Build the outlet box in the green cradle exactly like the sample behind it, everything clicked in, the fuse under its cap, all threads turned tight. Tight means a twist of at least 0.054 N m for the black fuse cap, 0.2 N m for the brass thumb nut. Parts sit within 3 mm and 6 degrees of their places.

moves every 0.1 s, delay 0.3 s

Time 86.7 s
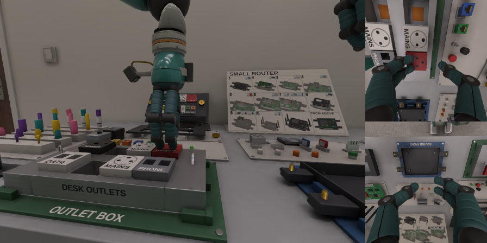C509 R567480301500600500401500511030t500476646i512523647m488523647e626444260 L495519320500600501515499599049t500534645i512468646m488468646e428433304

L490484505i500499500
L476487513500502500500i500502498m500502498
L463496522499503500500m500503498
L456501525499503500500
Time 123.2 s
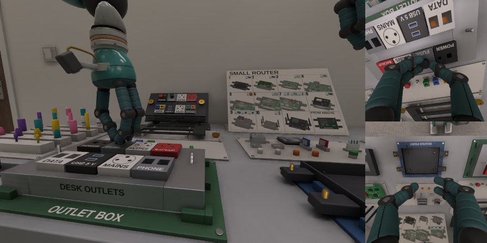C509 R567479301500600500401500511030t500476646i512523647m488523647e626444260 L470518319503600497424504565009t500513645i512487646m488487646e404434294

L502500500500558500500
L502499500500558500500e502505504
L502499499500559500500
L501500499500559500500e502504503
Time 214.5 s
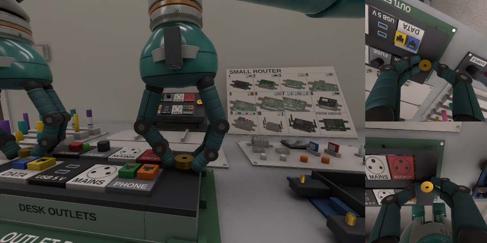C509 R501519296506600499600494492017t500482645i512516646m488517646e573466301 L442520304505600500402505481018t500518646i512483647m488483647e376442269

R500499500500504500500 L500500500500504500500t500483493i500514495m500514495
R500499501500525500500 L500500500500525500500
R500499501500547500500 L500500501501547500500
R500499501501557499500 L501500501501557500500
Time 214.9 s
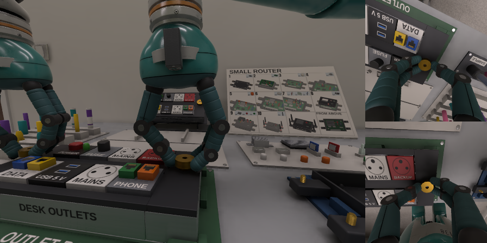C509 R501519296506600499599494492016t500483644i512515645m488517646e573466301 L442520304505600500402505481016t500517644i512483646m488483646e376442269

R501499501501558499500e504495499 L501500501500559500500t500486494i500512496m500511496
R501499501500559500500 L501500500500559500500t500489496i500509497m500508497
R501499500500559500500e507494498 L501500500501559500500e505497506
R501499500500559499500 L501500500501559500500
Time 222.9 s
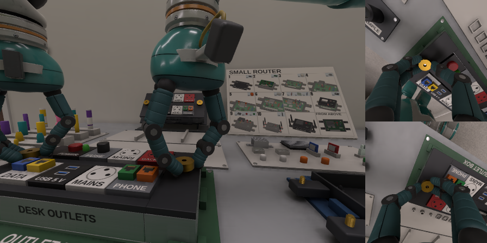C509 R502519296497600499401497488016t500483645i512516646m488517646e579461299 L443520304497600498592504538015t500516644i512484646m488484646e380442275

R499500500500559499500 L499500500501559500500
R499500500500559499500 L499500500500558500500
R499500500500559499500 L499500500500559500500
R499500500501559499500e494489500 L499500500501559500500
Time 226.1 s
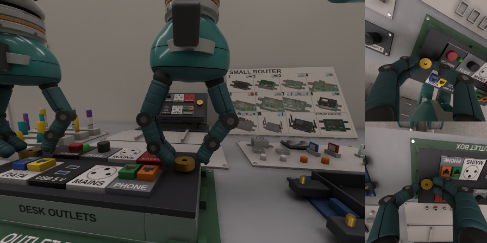C509 R502517296497600499402497481027t500478645i512521646m488521647e579462299 L443518304497600497589504545026t500522645i512479646m488479646e380442274

R499500501500441500500 L500500501500441500500
R498500501500441500500e493503502 L499500500499441500500
R499500500500441501500 L498500500499442500500e497500495
R499500500500442501500 L499500499500442500500
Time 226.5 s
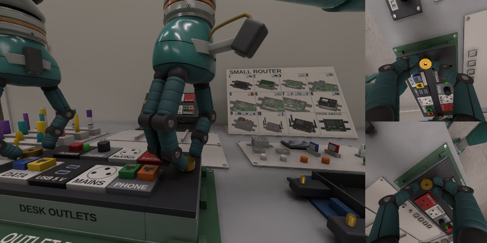C509 R502517297499600496454496411027t500478645i512521646m488521647e577465300 L443518304499600496521504598026t500522645i512478646m488479646e379442273

R499500500500442500500 L499500499500442500500
R499500499499441500500 L499500499500441499500e496501493
R499501499499441500500 L499500499500441499500
R499504499500441501500 L500502499499441500500
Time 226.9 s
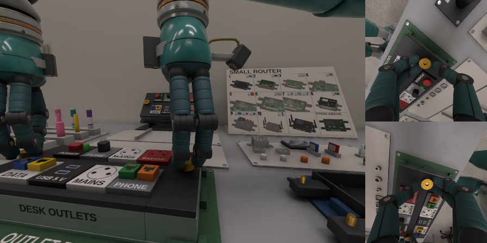C509 R501517297503600496540495408027t500478645i512521646m488521647e574467301 L443518304503600496437505577026t500522645i512478646m488479646e377443271

R500507499500445501500t500504500i500496500m500496500e499504500 L500503499499445500500
R500505499500467500500t500511500i500489500m500489500 L500504499500467500500t500492498i500506499m500506499
R500502500t500508497i500494498m500494498 L500505500t500498500i500503500m500503500
R500501500t500499500i500500501m500499500 Lt500491501i500510501m500510501
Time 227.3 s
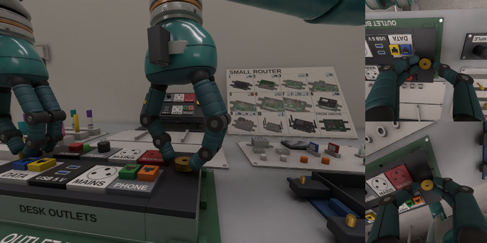C509 R501518296505600498596494474027t500478645i512521646m488521647e572469301 L442519304505600499400505500026t500522645i512478646m488479646e376443269

Rt500512495i500491497m500490496 L500501500t500493497i500506498m500506498
Rt500525489i500481493m500480492 Lt500482491i500514494m500514494
Rt500533482i500475488m500474488 Lt500472483i500522489m500521489
Rt500531482 Lt500471483i500522489m500522489
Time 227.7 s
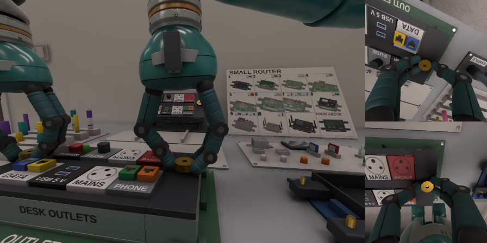C509 R501519296506600500600494492019t500482645i512517647m488517647e572470301 L442520304505600500402505481017t500517646i512483647m488484647e376443269

R500500500500504500500t500531482i500476488m500473487 L500499500500504500500t500471484i500524489m500523489
R501500500500525500500 L500499501500525500500
R501500501500547500500 L501499501500547500500e503498503
R501500501500557500500 L501499501500557500500
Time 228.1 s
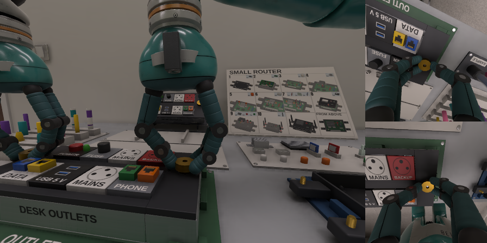C509 R501519296506600499599494491013t500485644i512515646m488516646e572470301 L442521304505600500402505482013t500515643i512484645m488485645e376444269

R501500501501559499500e504496499 L501499501501559500500
R501500500501559499500 L501499501501559500500
R501500500500559500500 L501499501501559501500
R501500500500559500500e507496499 L501499500501559501500
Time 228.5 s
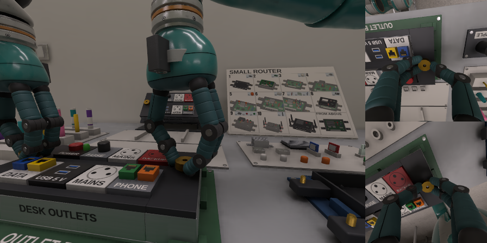C509 R501519296504600496571494429013t500485644i512515646m488516646e574469301 L442521304504600497413505549013t500515643i512484645m488485645e377443271

R501500500500559499500 L501499500500559500500e505497505
R500500499501558499500 L501499500500559500500
R500500499501559499500 L501499499501559500500
R500500499500559500500 L501499499501558500500
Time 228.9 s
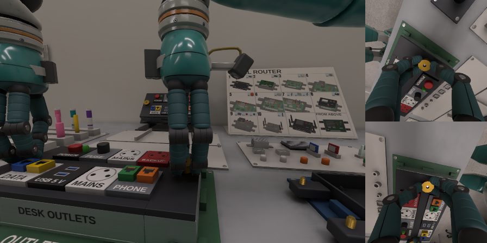C509 R502519297501600495489495401013t500485644i512515646m488516646e576467300 L443521304501600495484505599013t500515643i512485645m488485645e379442273

R500500500500559500500e504493499 L501500499501559500500e502498502
R499500500501558499500 L500499499500559500500
R499500500501557499500 L500499499500557500500
R499499500501548500500 L499499499501548500500
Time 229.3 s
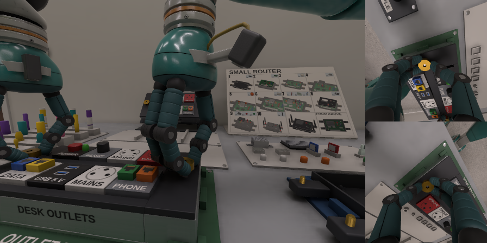C509 R502519296497600497415496447013t500485644i512515646m488516646e579465300 L443521304497600496567504574013t500515643i512485645m488485645e380442275

R499499500500538500500 L499499499501537500500
R499500500500533500500 L499499499500533500500e499497497
R499500500500532499500 L499499499500532500500
R499500501500533499500e497492500 L499499500500532500500
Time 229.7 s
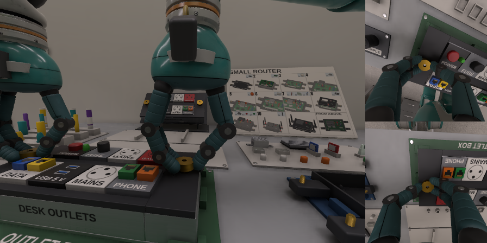C509 R502519296497600501402497520013t500485644i512514646m488516646e579464299 L444521304496600500600504506013t500515644i512485645m488485645e379443275

R499500501500531500500 L499499500500531500500
R499499501501524500500 L499499500500523500500
R499499501501516500500 L499499500500515500500
R500500500500496500500 L500500500500497500500
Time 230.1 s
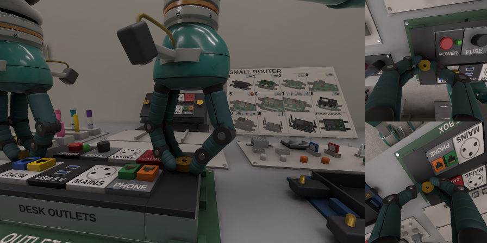C509 R502519295498600502423497564013t500485644i512514646m488516646e578461299 L444521303497600501591504458013t500515644i512485645m488486645e379443274

hold
hold
hold
hold
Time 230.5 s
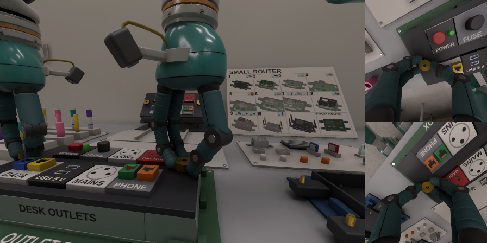C509 R502519295498600503431497572013t500485644i512514646m488516646e578461299 L443521303497600502585504447013t500515644i512485646m488486645e379443274

L500499500500513500500
L499499500500527500500
L499499500500532500500
L499499500500531500500
L500499500501524500500
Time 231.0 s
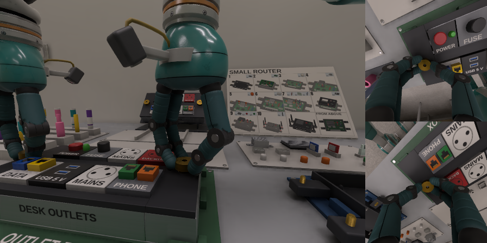C509 R502519295498600503429497570013t500485644i512514646m488516646e578461299 L443521303497600502582504443013t500515644i512484646m488486645e379443274

L500500500500495500500
Li500526488m500521490
hold
hold
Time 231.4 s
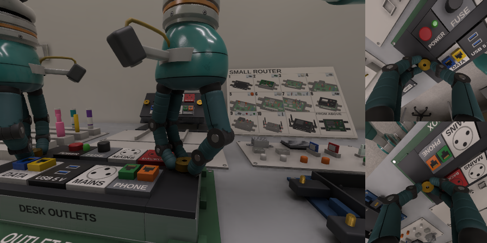C509 R502519295498600503429497570013t500485644i512514646m488516646e578461299 L443521303498600503554504416013t500515644i512484646m488486645e378444273

R500500500
Rt500524488i500482492m500479491 Lt500478489i500519492m500516493
Rt500508497i500493498m500493498 Lt500492497i500507498m500506498
Rt500499500i500501500m500501500 Lt500501500i500499500m500499500
Rt500498500i500502500m500502500 Lt500502500i500498500m500498500
Rt500497500i500503500m500503500 Lt500502500i500497500m500497500
Ri500503500m500503500
Rt500498500 Lt500501500
Ri500502500
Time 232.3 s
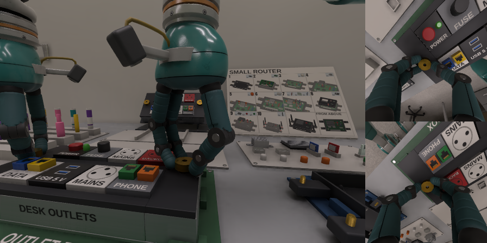C509 R502519295498600503429497570020t500481645i512518646m488519647e578461299 L443520303498600502561503421019t500518644i512481646m488483646e378444273

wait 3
R500496500 L500496500
R500491500t500495500i500503500m500503500 L500491500t500505500i500497500m500496500
R500484500t500487500i500512500m500512500 L501484500t500514501i500488500m500486501
R500478501t500482500i500517500m500517500 L500477501t500518501i500483500m500481501
R500468501 L500468502t500515501
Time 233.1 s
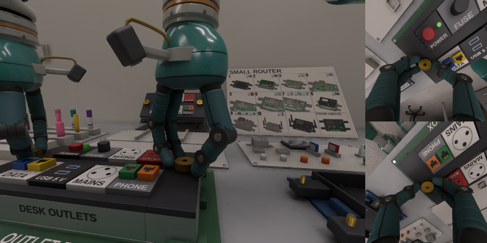C509 R502518295498600503429497570023t500480645i512520646m488521647e578460299 L443519303498600502561503421021t500519644i512480646m488482646e377444272

R500462501t500492500i500509500 L500463502
R500467500 L501467502i500496500m500496500
R500478500 L501477502t500502500e502492498
R500489500 L500488501
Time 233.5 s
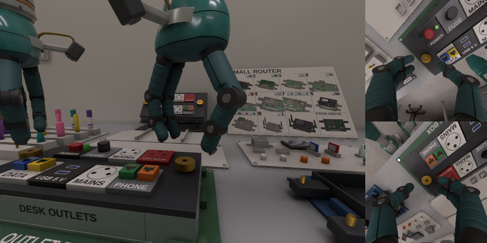C509 R502509295498600503429497570053t500464645i512534646m488535647e578456299 L443510303498600503561503421052t500535645i512466646m488466647e377442271

R500496500
hold
hold
hold
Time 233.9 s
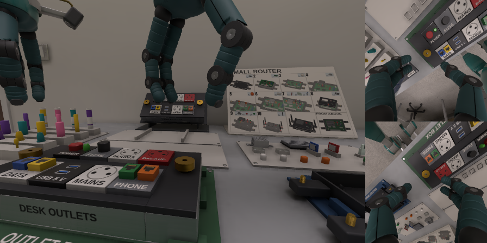C509 R502498295498600503429497570059t500461645i512538646m488538647e578450297 L444499304498600502561503421059t500539645i512462646m488463647e378439270

hold
hold
hold
hold
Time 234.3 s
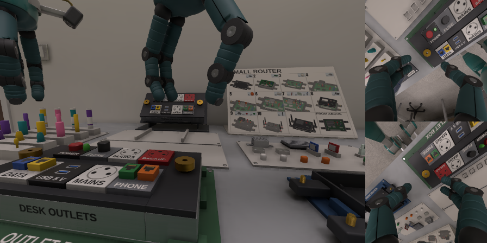C509 R502498295498600503429497570059t500461645i512538646m488538647e578450297 L443499304498600502561503421060t500539645i512462646m488463647e378439270

hold
hold
hold
hold
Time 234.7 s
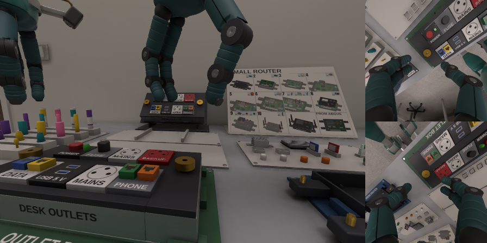C509 R502498295498600502429497570059t500461645i512538646m488538647e578450297 L443499304498600502561503421060t500539645i512462646m488463647e378440270

done
